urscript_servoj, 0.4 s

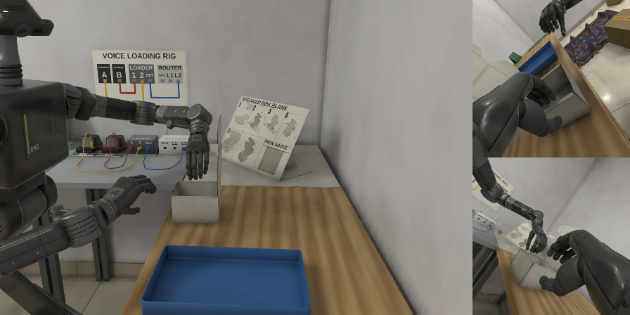R joints 13 45 -21 117 122 -41 -69, 387 -78 129, 22 78 -58, 17 56 81, 40, tips 14 20 124, 21 74 125, 4 74 125, -13 74 122, -27 77 109. L joints 62 58 -58 96 -65 64 121, 464 197 101, 5 -24 -97, -12 96 -24, 31, tips 15 -24 124, 21 -70 125, 4 -70 125, -12 -71 122, -27 -73 109. Torso joints 271. Base. Camera 769 -998 555, -13 94 -31, 99 14 0
servoj([0.2340, 0.7824, -0.3699, 2.0467, 2.1377, -0.7109, -1.2100]) # right
rq_move(150) # right
set_thumb([0.014, 0.020, 0.124]) # right
set_index([0.021, 0.074, 0.125]) # right
set_middle([0.004, 0.074, 0.125]) # right
set_ring([-0.013, 0.074, 0.122]) # right
set_little([-0.027, 0.077, 0.109]) # right
servoj([1.0745, 1.0138, -1.0095, 1.6791, -1.1297, 1.1136, 2.1181]) # left
rq_move(172) # left
set_thumb([0.015, -0.024, 0.124]) # left
set_index([0.021, -0.070, 0.125]) # left
set_middle([0.004, -0.070, 0.125]) # left
set_ring([-0.012, -0.071, 0.122]) # left
set_little([-0.027, -0.073, 0.109]) # left
set_torso([0.271])
set_base([0.000, 0.000, 0.0000])

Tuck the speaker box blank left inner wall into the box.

rq_move(148) # right
set_thumb([0.015, 0.019, 0.124]) # right
set_index([0.021, 0.075, 0.125]) # right
set_little([-0.028, 0.077, 0.109]) # right
servoj([0.6061, 1.2706, -0.7184, 1.6816, -0.4806, 0.9410, 1.5711]) # left
rq_move(155) # left
set_thumb([0.015, -0.020, 0.124]) # left
set_index([0.021, -0.072, 0.125]) # left
set_middle([0.004, -0.072, 0.125]) # left
set_ring([-0.012, -0.073, 0.122]) # left
set_little([-0.027, -0.075, 0.109]) # left
set_base([0.000, 0.000, -0.0005])
